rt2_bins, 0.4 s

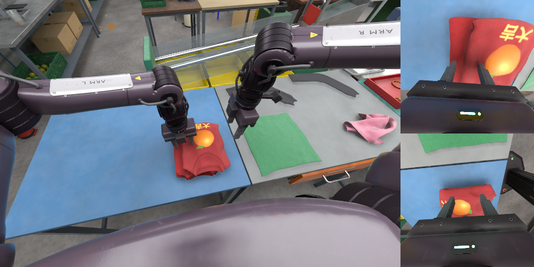R 408 -201 178, 0 10 -99, -100 1 0, 60. L 431 -19 96, 0 -7 -100, -1 -100 7, 50. Base. Camera 125 -17 615, 54 -12 -83, -22 -98 0

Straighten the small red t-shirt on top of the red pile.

0 128 128 128 128 128 128 117 128 128 117 128 128 128 138 128 128 128
